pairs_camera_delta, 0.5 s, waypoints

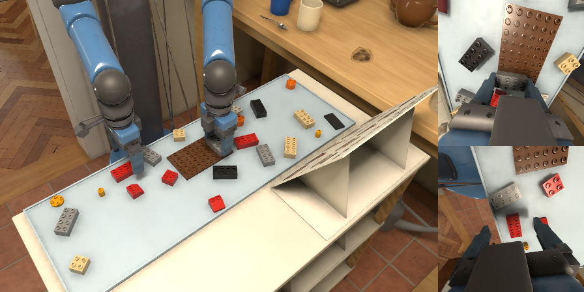R -234 25 974, -3 67 74, 63 59 -51, 94. L -3 -10 1039, -2 67 74, -63 -58 51, 62. Base. Camera 804, 3 -67 -74

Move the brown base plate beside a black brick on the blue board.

R: position x=+0 y=+0 z=+0 rotation rx=+0.1 ry=+0.5 rz=+0.2 | L: position x=-1 y=+6 z=+6 rotation rx=-0.1 ry=+0.0 rz=+0.0 grip=-10 | base forward=+0 left=+0 turn_left=+0.0
